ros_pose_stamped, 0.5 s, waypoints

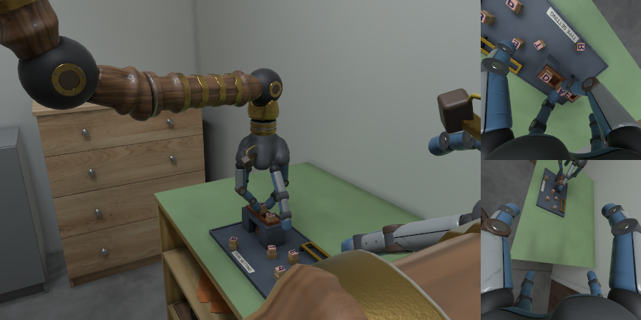R 622 -36 298, 15 75 -64, 97 -22 -3, 195, tips 0 -110 179, 109 0 179, 0 109 179, -109 0 179. L 589 499 97, -1 -1 -100, -99 -15 1, 10, tips 0 15 177, 116 0 177, 1 -15 178, -116 0 177. Camera 327 -293 508, 24 91 -34, 97 -26 -1
right_pose: {position: {x: 0.6219, y: -0.0365, z: 0.2976}, orientation: {x: -0.711, y: -0.560, z: -0.325, w: 0.274}}
right_gripper: {position: 0.1954}
right_thumb: {thumb_x: 0.0000, thumb_y: -0.1096, thumb_z: 0.1789}
right_index: {index_x: 0.1094, index_y: 0.0000, index_z: 0.1790}
right_middle: {middle_x: 0.0000, middle_y: 0.1094, middle_z: 0.1790}
right_ring: {ring_x: -0.1094, ring_y: 0.0000, ring_z: 0.1790}
left_pose: {position: {x: 0.5886, y: 0.4992, z: 0.0974}, orientation: {x: 0.758, y: -0.652, z: -0.001, w: 0.004}}
left_gripper: {position: 0.0098}
left_thumb: {thumb_x: 0.0000, thumb_y: 0.0148, thumb_z: 0.1775}
left_index: {index_x: 0.1159, index_y: 0.0000, index_z: 0.1768}
left_middle: {middle_x: 0.0008, middle_y: -0.0146, middle_z: 0.1776}
left_ring: {ring_x: -0.1160, ring_y: 0.0000, ring_z: 0.1765}

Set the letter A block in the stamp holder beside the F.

right_pose: {position: {x: 0.6220, y: -0.0368, z: 0.2977}, orientation: {x: -0.710, y: -0.561, z: -0.326, w: 0.275}}
left_pose: {position: {x: 0.5887, y: 0.4985, z: 0.0906}, orientation: {x: 0.753, y: -0.658, z: -0.001, w: 0.002}}
left_gripper: {position: 0.0000}
left_thumb: {thumb_x: 0.0010, thumb_y: -0.0033, thumb_z: 0.1664}
left_index: {index_x: 0.1158, index_y: 0.0000, index_z: 0.1768}
left_middle: {middle_x: -0.0020, middle_y: 0.0114, middle_z: 0.1606}
left_ring: {ring_x: -0.1163, ring_y: 0.0000, ring_z: 0.1762}
